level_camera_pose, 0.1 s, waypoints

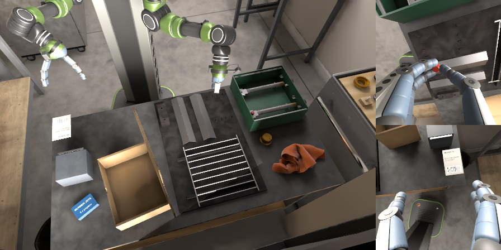R -497 763 661, 10 87 -49, -98 0 -21, 126, tips 0 -75 146, 12 74 147, -12 74 147. L 123 836 673, 0 100 2, -9 2 -100, 3, tips 0 9 145, 12 -10 145, -12 -11 146. Base. Camera 982, 0 86 51, 100 0 0
R376691415510587451402500479126t500500500i500500500m500500500 L531709418500600502491502400003t500500500i500500500m500500500 B500500500

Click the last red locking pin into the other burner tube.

R376691415510587452402500479126 L548707424500600501495501400000t500490495i500507497m500511496 B500501500
